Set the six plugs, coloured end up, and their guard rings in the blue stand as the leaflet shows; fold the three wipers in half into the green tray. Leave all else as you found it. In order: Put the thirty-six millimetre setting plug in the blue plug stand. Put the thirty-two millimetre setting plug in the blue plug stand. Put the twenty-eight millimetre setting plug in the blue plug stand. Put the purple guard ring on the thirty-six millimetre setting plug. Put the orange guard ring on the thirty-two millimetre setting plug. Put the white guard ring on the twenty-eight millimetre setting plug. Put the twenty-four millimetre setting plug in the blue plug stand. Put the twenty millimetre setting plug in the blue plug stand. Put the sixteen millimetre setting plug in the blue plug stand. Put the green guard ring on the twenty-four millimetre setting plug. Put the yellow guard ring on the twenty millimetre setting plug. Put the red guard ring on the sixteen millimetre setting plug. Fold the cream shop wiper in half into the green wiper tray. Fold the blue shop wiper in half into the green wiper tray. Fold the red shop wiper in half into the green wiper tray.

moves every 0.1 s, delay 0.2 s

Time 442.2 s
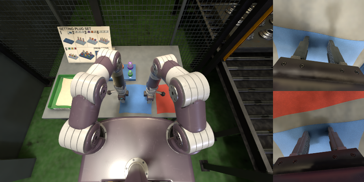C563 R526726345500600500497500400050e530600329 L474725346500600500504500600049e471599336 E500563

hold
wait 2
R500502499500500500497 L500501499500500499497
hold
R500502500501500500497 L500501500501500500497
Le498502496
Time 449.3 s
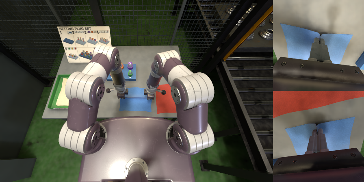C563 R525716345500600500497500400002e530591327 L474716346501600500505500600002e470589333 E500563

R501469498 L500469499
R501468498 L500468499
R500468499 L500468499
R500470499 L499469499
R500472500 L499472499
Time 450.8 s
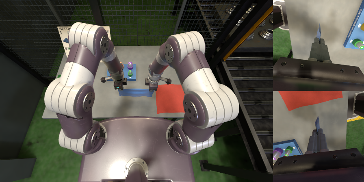C563 R526684345500600500497500400002e533564315 L474684346501600500505500600002e467561320 E500563

hold
hold
hold
hold
hold
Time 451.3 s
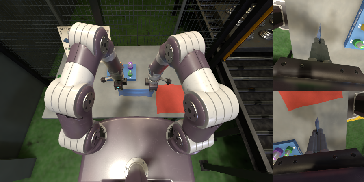C563 R526684345500600500497500400002e533564315 L474684346501600500505500600002e467561321 E500563

hold
B503503505
B507508514
B512514525
B517520535
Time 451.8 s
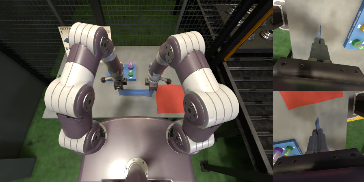C563 R525684345500600500497500400002e532564316 L473684346500600500505500600002e466561322 E500563

B521525544
B525531553
B528535561
R499499498 L498499499 B531539567
B534542572
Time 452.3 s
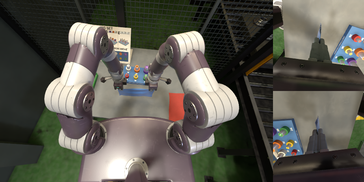C563 R525684345500600500497500400002e532564315 L473684346501600500505500600002e466561321 E500563

B536545576
B536546579
B536547580
B536547580
B536547579
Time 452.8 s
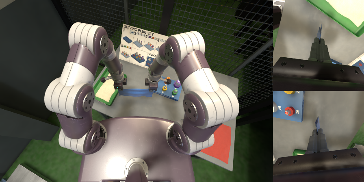C563 R525684344500600500497500400002e533564314 L474684346501600500505500600002e467561320 E500563

B535544576
B533541571
B530538566
B527534559
B524529551
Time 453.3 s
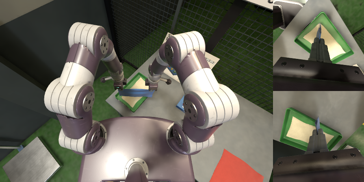C563 R526684344500600500497500400002e534564313 L474684345501600500505500600002e467561319 E500563

B520524542
B516519533
B511513522
B506507512
hold
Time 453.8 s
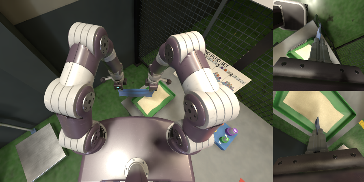C563 R526684344500600500497500400002e534564314 L474684345501600500505500600002e468561320 E500563

hold
hold
hold
hold
hold
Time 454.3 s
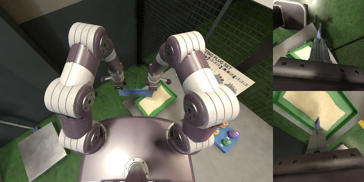C563 R525684345500600500497500400002e533564315 L474684346501600500505500600002e467561321 E500563

hold
hold
hold
hold
hold
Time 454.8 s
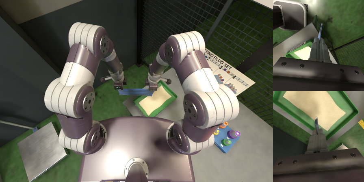C563 R526684345500600500497500400002e533564315 L474684346501600500505500600002e467561321 E500563

hold
hold
R506499501500497500500 L507500495500495500500
R514498503500493500500 L514500491500491501500
R522499506500489500500 L522499487500488501500
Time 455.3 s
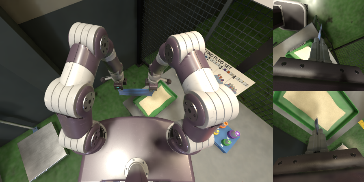C563 R527684345500600500499500400002e534564315 L475684345501600500502500600002e468561320 E500563

R527499507501487500500 L528499484500487500500
R527499507501487499500 L531500483500487499500
R526499506500487499500 L531499483500487499500
R524499505500487499500 L529499483500487499500
R522499504501488499500 L528499483500488499500
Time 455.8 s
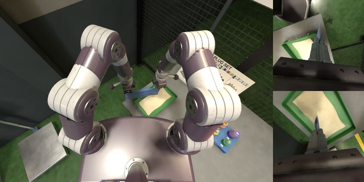C563 R539684349499600500521500402002e542564317 L489684338499600501479499598002e478561316 E500563

R521500503501489499500 L528499483499489499500
R520500502500490499500 L527499484499490499500
R519499500500491499500 L526500484500490499500
R518499499500491500500 L525500484500491499500
R517499499500492500500 L524499484500492499500
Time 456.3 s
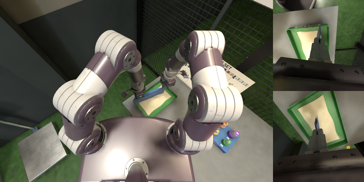C563 R551684351500600500541500409002e549565318 L503684330499600500459499591002e488561309 E500563

R516499498500492499500 L524499485499492499500
R515499497501493499500 L522500485499493499500
R514500496501493499500 L521500485500493499500
R514500494500494499500 L520499485500494500500
R513500493500495499500 L519501485499494500500
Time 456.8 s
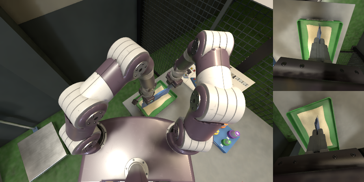C563 R560684350500600500553500415002e554565317 L516684322500600501447499585002e496562303 E500563

R512506493500495500500 L518507485499495499500
R511513493500496500500 L516514486500496499500
R509516494500497499500 L512516489500497499500
R506514495 L507514492
R502508497 L503508495
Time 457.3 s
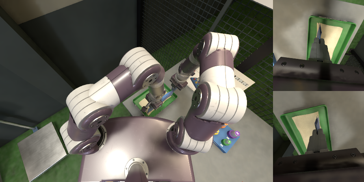C563 R566690347500600500560500420002e559568319 L525689315499600500440499580002e503567300 E500563

R499502498
L498500499
hold
hold
hold
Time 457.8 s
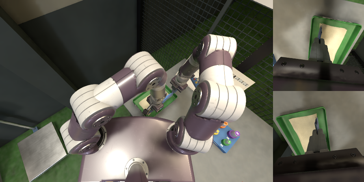C563 R567692346500600500560500420002e559570319 L526692314500600500440500580002e505569300 E500563

hold
R499499499500499500500 L498499499
hold
L498499499500499500500
hold
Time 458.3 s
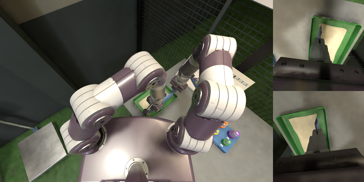C563 R567692346500600500561500421002e559570319 L526692314500600500440500580002e504569300 E500563

hold
hold
R498502502501500500500 L498503501
R497507504 L496508504500501500500
R495512507 L494513506
R493516509 L493516508
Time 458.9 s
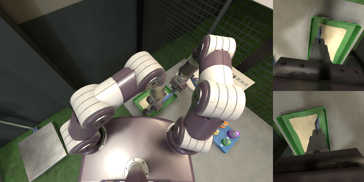C563 R566693347500600500561500421002e559571321 L525694316500600500439500580002e505571302 E500563

R491515511499501499500 L491516510499499499500
R490513511498501498500 L489514511498500498500
R489511511497500496500 L489512512496500496500
R489511512496500496500 L489512512495500496500
R490512511495500496500 L489512511495500496500
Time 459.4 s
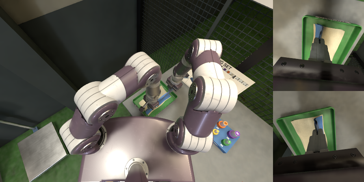C563 R562702353503600496560495420002e555580327 L521702321503600496440505580002e502578309 E500563

R490512511495500496500 L490512510495500496500
R490513510495500496500 L490513510495500496500
R491513510496500496500 L490514510495500496500
R491513510496499496500 L490514510496500496500
R490513511496499496500 L490513511496499496500
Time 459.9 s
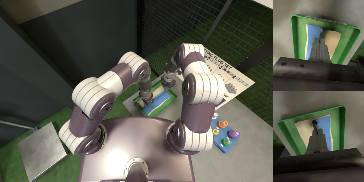C563 R557709359510599486559483421002e549591333 L516709327510598486441517579002e495587317 E500563

R490513511496500496500 L489513511496499497500
R490513511497500497500 L490514511496500497500
R490514511497500497500 L490514511497500497500
R490513510497500497500 L490513511497500497500
R492510508498500498500 L491510509498500498500
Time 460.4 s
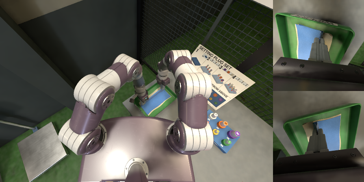C563 R552717365516596478558473423002e543604338 L511717334516596478442527577002e489597324 E500563

R494507506499500499500 L494508506499500499500
R497504503 L497504502
hold
L499499499500500500500
hold
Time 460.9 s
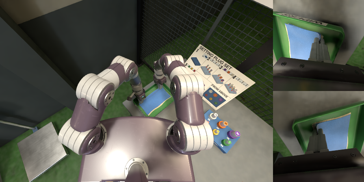C563 R550721368518595476558470424002e541611339 L509721337518595476442530576002e486601327 E500563

hold
L500499499
R500499499500500499527 L500499499500500500527
hold
hold
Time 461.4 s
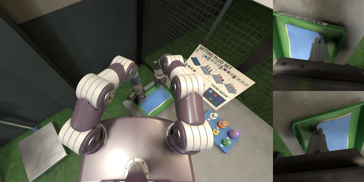C563 R550721368519595476557470424005e541611339 L509721337518595476442531576020e486601327 E500563

hold
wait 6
R498495501501500501500 L498496501501500500500
R496491503502500503500 L496491503502500501500
R496487504504500504500 L495487504504500503500
R496484504505500504500 L496484504505500504500
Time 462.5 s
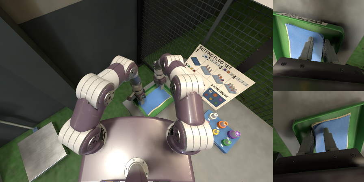C563 R550720369518596477558471424029e541609339 L508720337518595477442530576029e485600327 E500563

R497482502506500504500 L498482502506499505500
R498482500506500505500 L499482500507500505500
R499482499506500505500 L499483499507500505500
R500482499507500505500 L500483499507500506500
R500482498506500505500 L500482499506500505500
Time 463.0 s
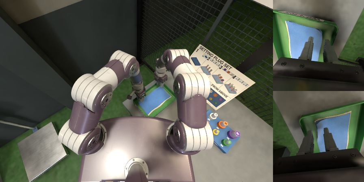C563 R548712371510599487560484421029e544597336 L507711339511599487440517578029e488589323 E500563

R500481498505500505500 L501481498505500504500
R501481497505500504500 L501482496504500504500
R502481495504500503500 L502482495504500504500
R503483495502500502500 L502484495503500503500
R502488495501500502500 L501488496502500502500
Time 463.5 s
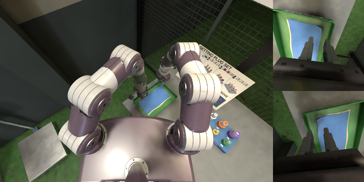C563 R549702370502600498560498420029e547584332 L508702338502600497439504579029e492578318 E500563

L500493498
R499498499500500500500
hold
hold
hold
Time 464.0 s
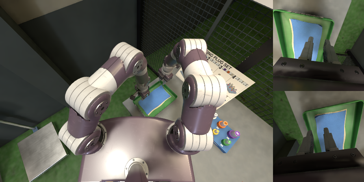C563 R550698369500600500561500420029e548582330 L508698338500600500439500580029e492575316 E500563

hold
L500499498
R499498499
hold
hold
hold
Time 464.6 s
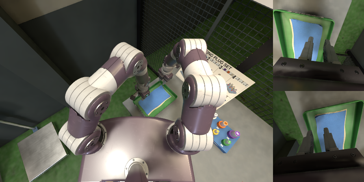C563 R549698369500600500561500420029e548581330 L508698337500600500439500580029e492575316 E500563

B499499498
B495496491
B490491480
L501499497 B484486470
B479482460
R502499497 B474478451
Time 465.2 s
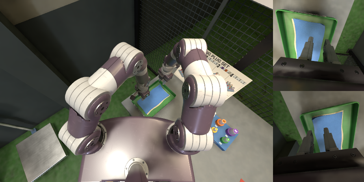C563 R550698368500600500561500420029e551581327 L509698336500600500439500580029e496575314 E500563

B470475442
B466472435
B463470430
B460468426
B458466422
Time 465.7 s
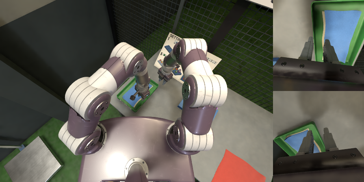C563 R549698368500600500561500420029e552581326 L508698337500600500439500580029e496575313 E500563

B457465420
B457466420
B458467421
B459467423
B461468426
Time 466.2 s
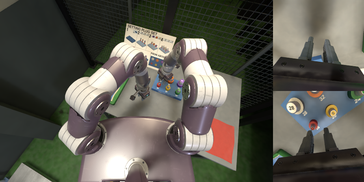C563 R549698368499600500561500420029e551581326 L508698337500600500439500580029e495575314 E500563

B464471433
B467473438
B472477446
B476480455
B481484464
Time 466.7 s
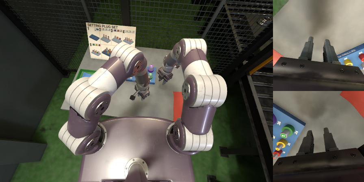C563 R549698369499600500561501420029e549581329 L508698338500600500439500580029e493575315 E500563

B487488474
B493493485
B497497495
B500493499
B501484500
